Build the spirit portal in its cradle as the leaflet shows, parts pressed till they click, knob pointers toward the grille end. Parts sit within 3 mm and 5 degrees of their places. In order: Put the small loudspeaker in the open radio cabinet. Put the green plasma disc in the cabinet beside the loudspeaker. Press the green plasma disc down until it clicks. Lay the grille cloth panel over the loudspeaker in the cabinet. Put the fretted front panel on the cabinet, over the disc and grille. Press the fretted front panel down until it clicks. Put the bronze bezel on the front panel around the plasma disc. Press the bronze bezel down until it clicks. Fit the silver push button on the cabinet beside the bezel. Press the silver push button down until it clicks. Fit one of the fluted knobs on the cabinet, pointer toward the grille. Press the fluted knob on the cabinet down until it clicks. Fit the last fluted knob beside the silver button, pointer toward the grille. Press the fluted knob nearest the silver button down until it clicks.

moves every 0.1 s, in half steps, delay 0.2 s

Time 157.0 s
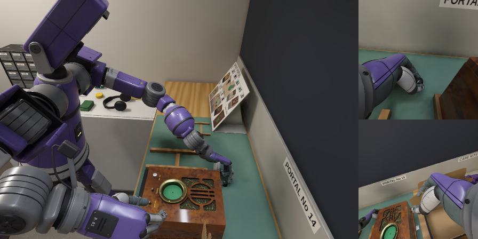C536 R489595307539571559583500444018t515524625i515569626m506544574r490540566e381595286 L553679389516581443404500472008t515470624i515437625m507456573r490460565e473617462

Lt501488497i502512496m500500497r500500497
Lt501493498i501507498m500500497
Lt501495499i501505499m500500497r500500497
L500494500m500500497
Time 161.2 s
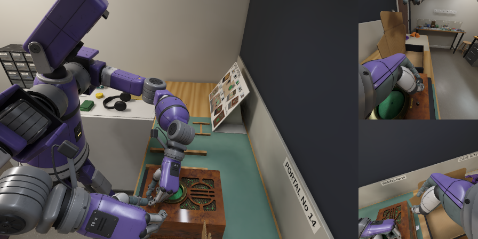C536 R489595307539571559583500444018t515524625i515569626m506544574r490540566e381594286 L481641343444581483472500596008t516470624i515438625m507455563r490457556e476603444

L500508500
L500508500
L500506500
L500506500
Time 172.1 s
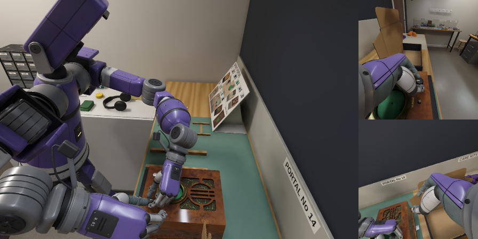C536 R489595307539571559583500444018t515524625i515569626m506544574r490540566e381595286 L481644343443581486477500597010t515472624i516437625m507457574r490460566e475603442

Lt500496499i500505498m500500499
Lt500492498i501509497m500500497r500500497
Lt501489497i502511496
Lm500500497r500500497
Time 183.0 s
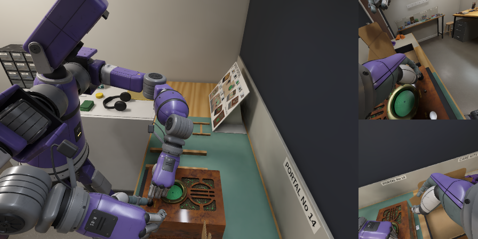C536 R488595307539571559583500444018t515524625i515569626m506544574r490540566e381595286 L482642349469595498504503600000t524428604i522424625m506457574r490460566e477597444

hold
L498542508
hold
hold
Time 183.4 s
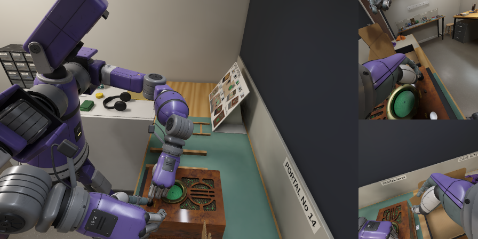C536 R488595307539571559583500444018t515524625i515569626m506544574r490540566e381595286 L482642349469595497504505600000t524428604i522425625m506457574r490460566e477598444

L499542506
L499544506
Li498507500
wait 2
L498542508
L498530508
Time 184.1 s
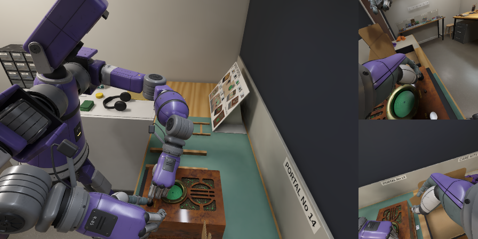C536 R488595307539571559583500444018t515524625i515569626m506544574r490540566e381595286 L482642349468595496504506600000t524428604i522425625m506457574r490460566e477599444

L498514508
L499502506
L499492504
L499492504
hold
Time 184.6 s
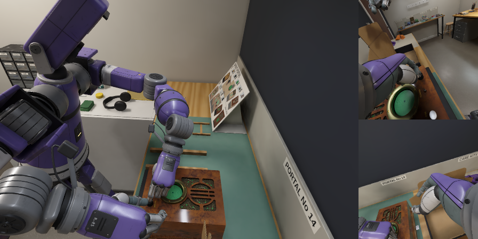C536 R488595307539571559583501444018t515524625i515569626m506544574r490540566e381595286 L482641350469595499504502600000t524428604i521423626m506457574r490460566e477597444

L500500500
hold
hold
hold
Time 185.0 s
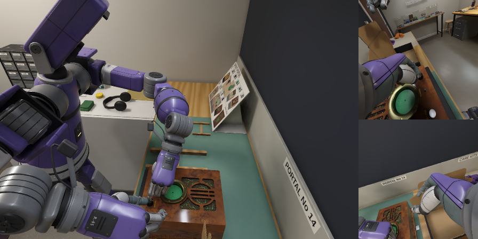C536 R488595307539571559583500444018t515524625i515569626m506544574r490540566e381595286 L482640351469595502505500600000t524428604i521425626m506457574r490460566e477596444

hold
hold
hold
L500504500
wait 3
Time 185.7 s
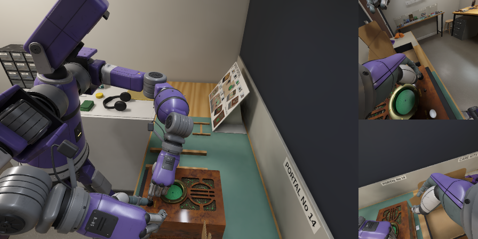C536 R488595307539571559583500444018t515524625i515569626m506544574r490540566e381595286 L482640350469595502505500600000t524428604i521425626m506457574r490460566e477596443

L500482508498494502500t494535518i496501500
L502466521498484502500t494551520
L509470547496468501500t493546517i496500500e512472582
L512488574493452503500t495527505i497499500e509474618
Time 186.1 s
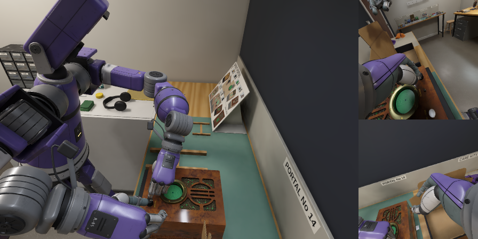C536 R489595307539571559583500444018t515524625i515569626m506544574r490540566e381595286 L483638351469595500502501600000t521443614i519427626m506457574r490460566e477595445

L513502597491448504500t497510501e498480638
L511506606491448504500
L512510611493450507500
L512512613493450507500
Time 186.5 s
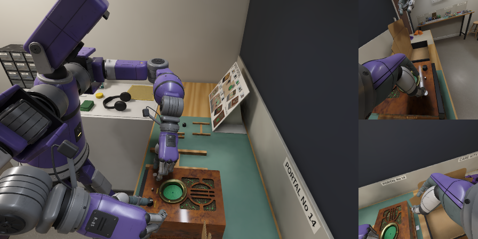C536 R489595307539571559583500444018t515524625i515569626m506544574r490540566e381595286 L485636367470594485469505595024t515480625i515425626m506457574r490460566e479590467

L511516615493452505500
L512514613493456505500e442504613
L512516611493456505500e434510603
L513516609493456503500e428516595
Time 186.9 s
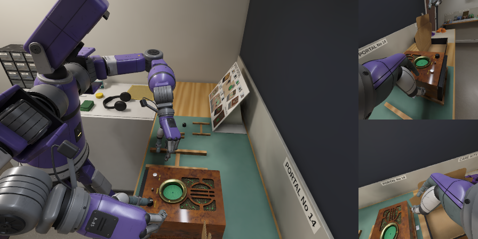C536 R488595307539571559583500444018t515524625i515569626m506544574r490540566e381595286 L488638390476592470438509578024t515481625i515425626m506457574r490460566e471589494

L512518611495456503500e419518590
L512520611495458505500e414516581
L514518613493458505500e410510573
L513522609493458505500
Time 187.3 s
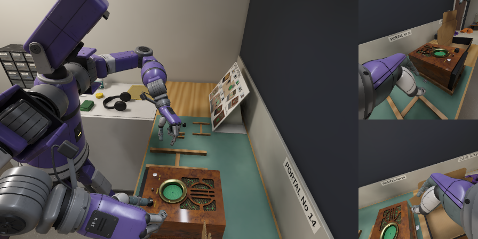C536 R488595307539570559583500444018t515524625i515569626m506544574r490540566e381595286 L491641413485590459416511554024t515481625i515425626m506457574r490460566e456592515

L513520609495458503500
L513518609495458503500
L513522609495458503500
L513524609493456503500
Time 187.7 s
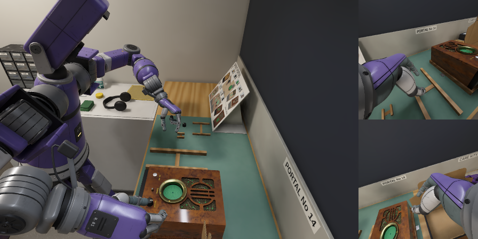C536 R488595307539571559583500444018t515524625i515569626m506544574r490540566e381595286 L494645436497587451404510525024t515481625i515425626m506457574r490460566e437594529

L513524609493456503500
L513524609493456503500
L513526609493454503500
L511528604493452503500
